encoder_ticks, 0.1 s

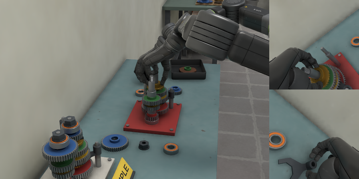R joints 105 52 -107 95 -115 52 -128, 606 -266 844, 0 0 -100, 100 5 0, 29, tips 15 25 124, 24 69 125, 6 69 125, -10 40 66, -21 39 59. L joints 123 19 -107 103 74 -73 89, 522 6 954, 0 0 -100, -100 -1 0, 30, tips 15 -24 124, 24 -69 126, 6 -68 125, -10 -43 56, -22 -42 51. Torso joints 203. Base. Camera 326 1105 1435, 22 -88 -42, -97 -23 -2
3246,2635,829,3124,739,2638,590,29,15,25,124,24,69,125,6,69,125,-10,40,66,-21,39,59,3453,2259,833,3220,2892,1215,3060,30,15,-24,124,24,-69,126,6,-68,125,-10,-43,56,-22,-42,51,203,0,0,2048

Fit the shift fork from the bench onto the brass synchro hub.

3246,2635,829,3124,739,2639,590,31,15,23,124,24,69,125,6,70,125,-10,40,66,-21,39,60,3454,2262,833,3224,2893,1215,3060,15,17,-47,118,22,-57,122,6,-57,121,-10,-43,56,-21,-42,50,203,0,0,2048
